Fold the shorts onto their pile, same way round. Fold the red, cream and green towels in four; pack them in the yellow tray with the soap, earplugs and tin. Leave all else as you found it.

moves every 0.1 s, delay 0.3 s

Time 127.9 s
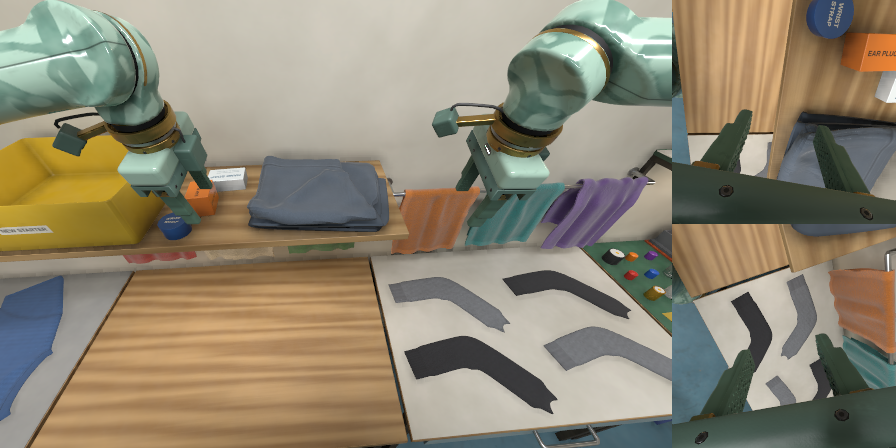C542 R556567334500597526500474597060e615512278 L446567333500597526500474597060e386525280 E500542

B498507501
B497512502
B496517502
B495522503
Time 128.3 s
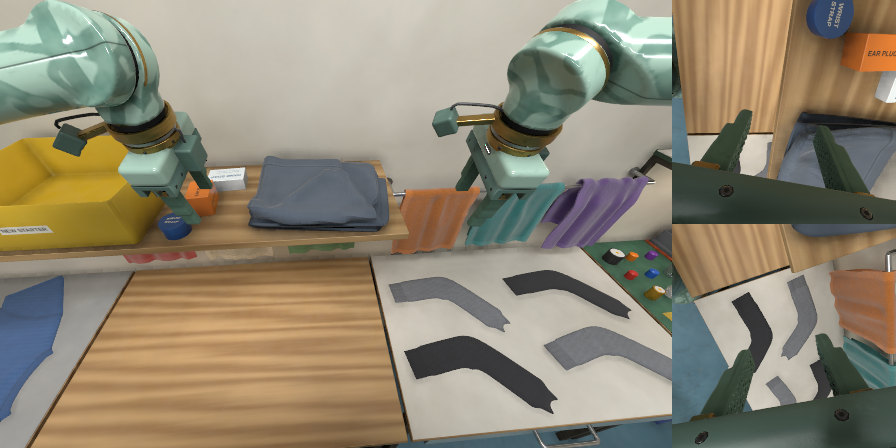C542 R556568333500597526500474597060e615512278 L446567333500597526500474597060e385525280 E500542

B494527504
B493531504
B492534504
B491538505
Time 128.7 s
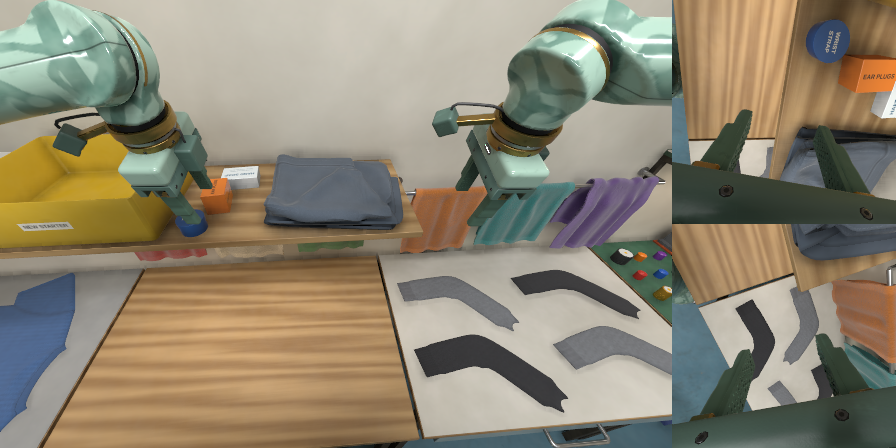C542 R556568333500597526500474597060e615512278 L446567333500597526500474597060e386525280 E500542

B491541506
B490544506
B489546506
B488548507
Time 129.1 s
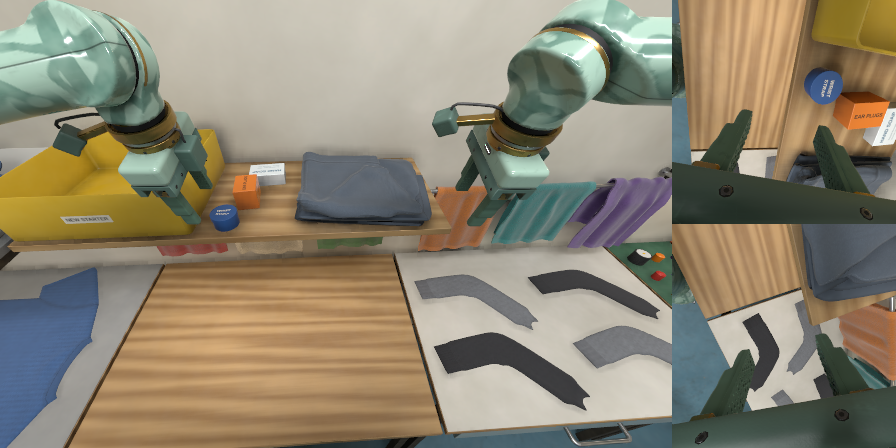C542 R556568333500597526500474597060e615512278 L446567333500597526500474597060e386525280 E500542

B488550507
B488550507
B489549507
B489549507
